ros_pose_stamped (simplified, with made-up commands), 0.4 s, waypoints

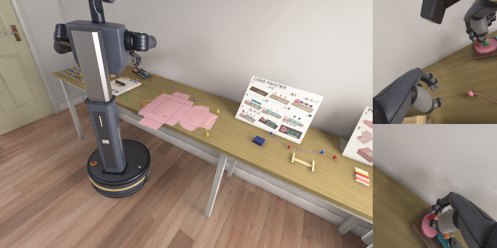R 670 -24 68, 2 0 -100, 88 -48 1, 9, tips 15 35 124, 23 59 125, 6 59 125, -10 42 59, -22 41 54. L 641 198 93, 0 0 -100, -97 26 0, 22, tips 15 -28 124, 24 -65 125, 7 -65 125, -10 -40 66, -22 -39 60. Base. Camera -1143 -526 723, 81 -2 -59, 3 -100 8
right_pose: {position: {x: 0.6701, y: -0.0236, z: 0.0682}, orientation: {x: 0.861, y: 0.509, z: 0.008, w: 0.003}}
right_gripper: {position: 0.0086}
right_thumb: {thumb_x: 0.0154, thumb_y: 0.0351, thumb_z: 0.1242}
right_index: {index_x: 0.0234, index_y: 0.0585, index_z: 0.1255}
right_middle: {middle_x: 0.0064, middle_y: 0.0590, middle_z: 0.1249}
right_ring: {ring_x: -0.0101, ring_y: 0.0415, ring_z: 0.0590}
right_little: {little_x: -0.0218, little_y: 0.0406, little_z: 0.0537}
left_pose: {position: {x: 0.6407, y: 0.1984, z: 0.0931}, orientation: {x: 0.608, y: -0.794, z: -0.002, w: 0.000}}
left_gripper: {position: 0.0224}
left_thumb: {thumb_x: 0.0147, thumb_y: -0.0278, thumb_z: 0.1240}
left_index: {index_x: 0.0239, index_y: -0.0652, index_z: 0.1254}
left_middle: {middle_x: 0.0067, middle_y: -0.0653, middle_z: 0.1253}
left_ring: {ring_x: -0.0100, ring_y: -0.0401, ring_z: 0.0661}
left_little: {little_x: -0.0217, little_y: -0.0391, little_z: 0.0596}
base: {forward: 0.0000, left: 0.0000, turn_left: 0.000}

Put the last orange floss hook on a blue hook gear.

right_pose: {position: {x: 0.6699, y: -0.0236, z: 0.0613}, orientation: {x: 0.861, y: 0.509, z: 0.008, w: 0.003}}
right_gripper: {position: 0.0000}
right_thumb: {thumb_x: 0.0171, thumb_y: 0.0410, thumb_z: 0.1224}
right_index: {index_x: 0.0226, index_y: 0.0540, index_z: 0.1240}
right_middle: {middle_x: 0.0063, middle_y: 0.0584, middle_z: 0.1246}
right_ring: {ring_x: -0.0106, ring_y: 0.0420, ring_z: 0.0594}
right_little: {little_x: -0.0212, little_y: 0.0407, little_z: 0.0545}
left_pose: {position: {x: 0.6406, y: 0.1987, z: 0.0930}, orientation: {x: 0.608, y: -0.794, z: -0.002, w: 0.000}}
left_thumb: {thumb_x: 0.0146, thumb_y: -0.0278, thumb_z: 0.1240}
left_ring: {ring_x: -0.0100, ring_y: -0.0405, ring_z: 0.0655}
left_little: {little_x: -0.0214, little_y: -0.0392, little_z: 0.0596}
